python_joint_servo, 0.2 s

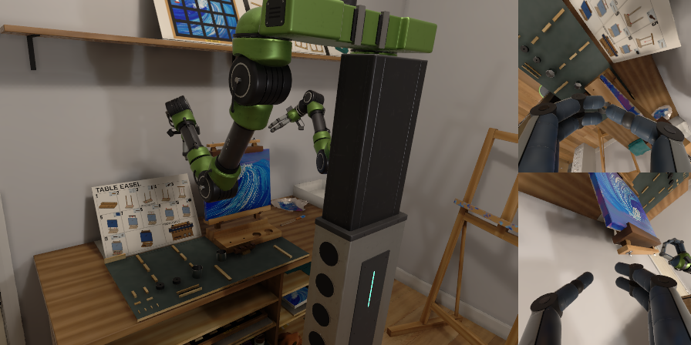R joints 25 27 108 25 -91 -123, 653 -314 486, 42 69 -58, -68 67 31, 30, tips 0 -25 146, 12 23 146, -12 23 146. L joints 0 24 109 35 -95 154, 605 133 400, 2 -18 -98, 72 -68 14, 2, tips 0 10 129, 12 -9 130, -12 -10 130. Torso joints 754. Base. Camera -619 762 773, 75 -59 -29, -61 -79 6
right.servo_j([0.439, 0.479, 1.891, 0.428, -1.581, -2.143])
right.gripper.move(0.030)
right.move_thumb(0.000, -0.025, 0.146)
right.move_index(0.012, 0.023, 0.146)
right.move_middle(-0.012, 0.023, 0.146)
left.servo_j([0.001, 0.415, 1.894, 0.612, -1.658, 2.691])
left.gripper.move(0.002)
left.move_thumb(0.000, 0.010, 0.129)
left.move_index(0.012, -0.009, 0.130)
left.move_middle(-0.012, -0.010, 0.130)
torso.move(0.754)
base.move(0.000, 0.000, 0.000)

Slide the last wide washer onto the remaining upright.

right.servo_j([0.440, 0.478, 1.892, 0.429, -1.582, -2.143])
right.move_thumb(0.000, -0.024, 0.146)
left.servo_j([-0.093, 0.578, 1.782, 0.631, -1.704, 2.715])
left.gripper.move(0.000)
left.move_thumb(0.000, 0.007, 0.128)
left.move_index(0.012, -0.008, 0.130)
left.move_middle(-0.012, -0.008, 0.129)
